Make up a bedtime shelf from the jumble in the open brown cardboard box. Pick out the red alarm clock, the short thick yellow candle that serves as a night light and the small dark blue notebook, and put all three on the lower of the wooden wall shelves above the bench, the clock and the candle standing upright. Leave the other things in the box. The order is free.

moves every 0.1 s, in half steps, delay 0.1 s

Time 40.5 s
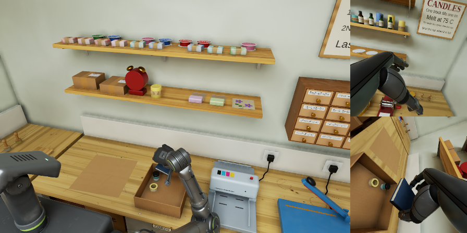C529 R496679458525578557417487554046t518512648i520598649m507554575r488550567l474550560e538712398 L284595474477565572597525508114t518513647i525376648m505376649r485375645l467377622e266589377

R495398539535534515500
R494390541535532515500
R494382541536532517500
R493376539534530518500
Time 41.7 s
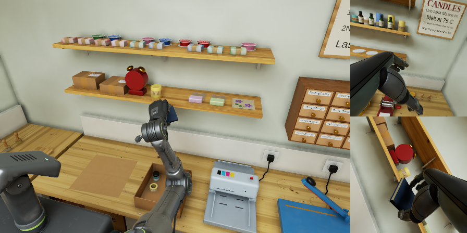C529 R494622480539558571469436570046t519512648i520598649m507554575r488551567l474550560e509684429 L284595474477565572597525508114t518513647i525376648m505376649r485375645l467377622e266589377

R517434600478532510500
R521462602467528505500
R523484598462522504500
R522498594459520504500
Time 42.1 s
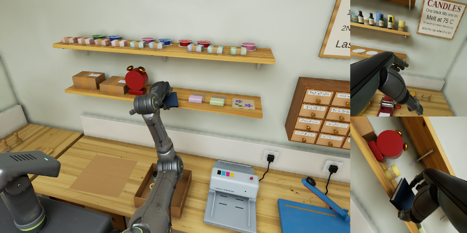C529 R496610495546568556488441580046t519512648i520598649m507554575r488551567l474550560e500666436 L284595474477565572597525508114t518513647i525376648m505376649r485375645l467377622e267589377

R523504588458518506500
R523508581460516505500
R521510573460514505500
R519510564463512506500
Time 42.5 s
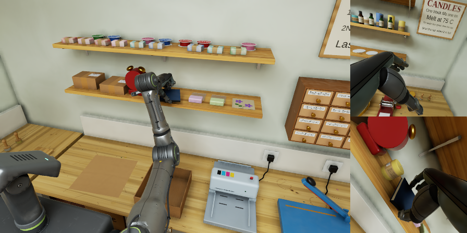C529 R499610508549580536498460592046t519512648i520598649m507554575r488551567l474550560e496650438 L284595474477565572597525508114t518513647i525376648m505376649r485375645l467377622e266589377

R517512556466512506500t505543490
R515514548468510507500
R511516538468508507500
R509518528470504509500
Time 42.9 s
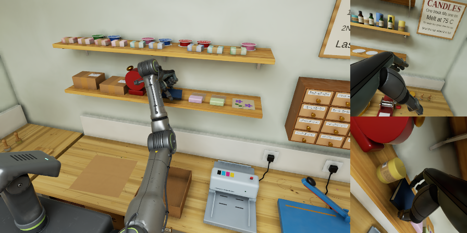C529 R501612518548587513507481598046t520512648i520598649m507554575r488551567l474550560e492634438 L284595474477565573597525508114t518513647i525376648m505376649r485375645l467377622e266589377

R508516516474502508500
R506512505
hold
hold
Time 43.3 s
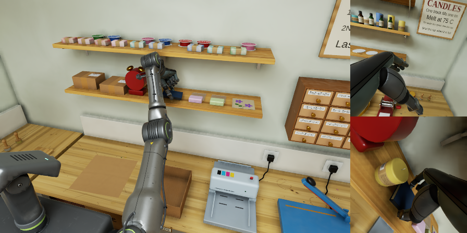C529 R502615522544590496511499599046t521512648i520598649m507554575r488551567l474550560e488621436 L284595474477565572597525508114t518513647i525376648m505376649r485375645l467377622e266589377

hold
hold
hold
hold
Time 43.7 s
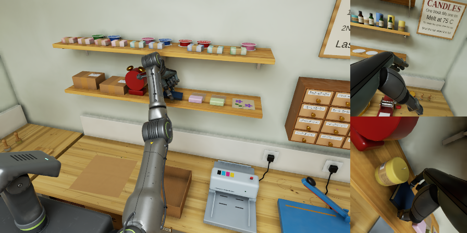C529 R503616523544590496511500599046t521512648i520598649m507554575r488551567l474550560e488621436 L284595474477565572597525508114t518513647i525376648m505376649r485375645l467377622e266589377

Rt502543491
R503500493
hold
hold
R501498494
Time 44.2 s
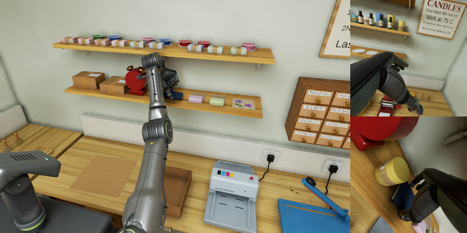C529 R503616522544590496511500599046t521512648i520598649m507554575r488551567l474550560e489621436 L284595474477565572597524508114t518513647i525376648m505376649r485375645l467377622e266589377

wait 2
R501500494
R502504496
R502510496t501543490
R502512496
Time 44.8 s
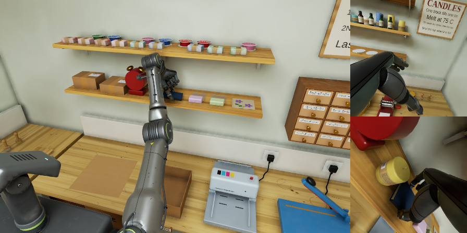C529 R503617522544590496511500599046t521512648i520598649m507554575r488551567l474550560e489622436 L284595474477565572597524508114t518513647i525376648m505376649r485375645l467377622e266589377

R501514494
R501514494
R502498496
hold
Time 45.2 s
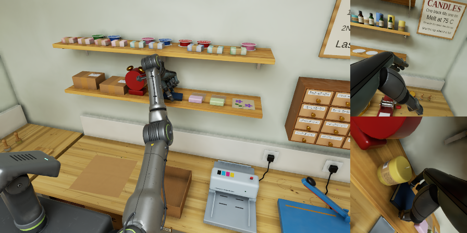C529 R502618522544590496511499599045t518513648i519598649m507554575r488551567l474550560e489624437 L284595474477565572597524508114t518513647i525376648m505376649r485375645l467377622e266589377

hold
hold
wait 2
Rt502522498i500477497
Rt500499500i500499500
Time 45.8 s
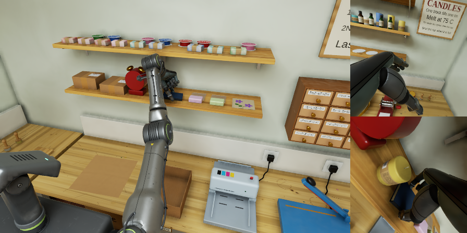C529 R502617522544590496511499599046t518512648i520598649m507554575r488551567l474550560e489623436 L284595474477565572597525508114t518513647i525376648m505376649r485375645l467377622e266589377

Ri500501500
hold
Rt500501500i501501500
hold
Rt500496500i500504500m500500501r500500501
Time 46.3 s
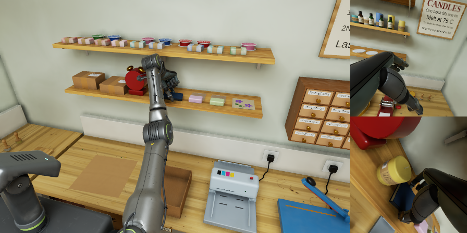C529 R503617522544590496511500599050t518509648i520601649m507554575r488551567l474550560e489623436 L284595474477565572597525508114t518513647i525376648m505376649r485375645l467377622e266589377

Rt500492500i499508500m500499506r500498505l500500503
Rt499489500i498513500m500499507r500499504l500499505
Rt500491500i499512500m500500507r500498508l501497507
Rt500496500i499505500m500500507l501498504
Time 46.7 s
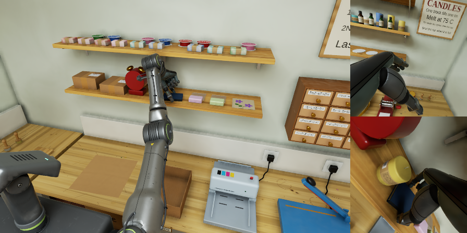C529 R502617522544590496511500599064t518500648i519612649m507553581r488549571l474549564e489623436 L284595474477565572597524508114t518513647i525376648m505376649r485375645l467377622e266589377

Ri499499500m500499506r500499506
R507494493504500499500t500501500l500500502
R517484489512500497500i500498500m500499502r500500502
R511478478522500493500m500500501l500500502
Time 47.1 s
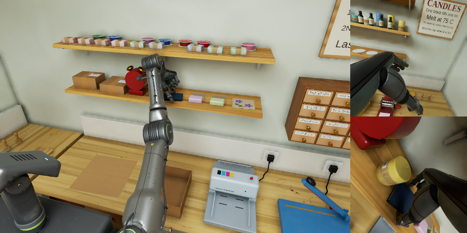C529 R503617522544590497511498599067t518498648i518613649m507552587r488548578l474547568e489623436 L284595474477565572597524508114t518513647i525376648m505376649r485375645l467377622e266589377

R493474461526500492500
R464476447530500491500l501499501
R435480436532500490500
R416484429534500489500l501499501
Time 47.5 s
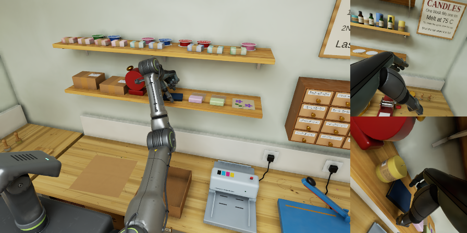C529 R502614518547588508510485598066t518498648i518612649m507552588r488548578l474547570e492634438 L285595474477565572597525508114t518513647i525376648m505376649r485375645l467377622e266589377

R405486427537500490500
R405488427537500490500
R411488430532500490500
R423490436526502492500
